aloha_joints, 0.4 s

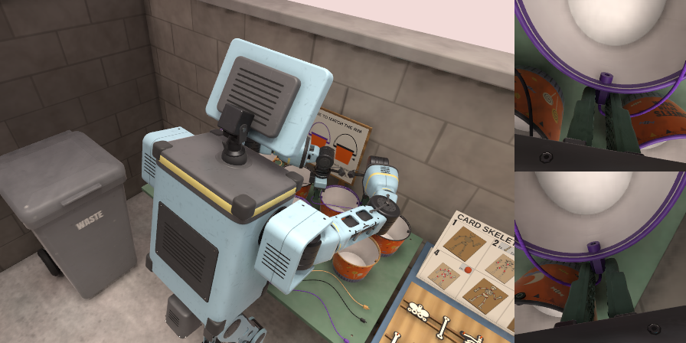R joints 91 21 -82 51 78 -86 -91, 621 -222 125, 0 -2 -100, 86 51 -1, 12. L joints 91 -2 -87 60 77 -87 3, 517 -46 124, -1 0 -100, -85 -52 1, 12. Torso joints 490. Base. Camera -438 -476 1081, 60 48 -64, 66 -75 5
[1.587, -0.031, -1.519, 1.054, 1.352, -1.512, 0.060, 0.11, 1.594, 0.372, -1.432, 0.898, 1.357, -1.492, -1.590, 0.11, 0.490, 0.000, 0.000, 0.000]

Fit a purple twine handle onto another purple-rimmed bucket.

[1.590, -0.079, -1.514, 0.974, 1.351, -1.505, 0.028, 0.00, 1.590, 0.376, -1.430, 0.946, 1.356, -1.500, -1.549, 0.00, 0.490, 0.000, 0.000, 0.000]
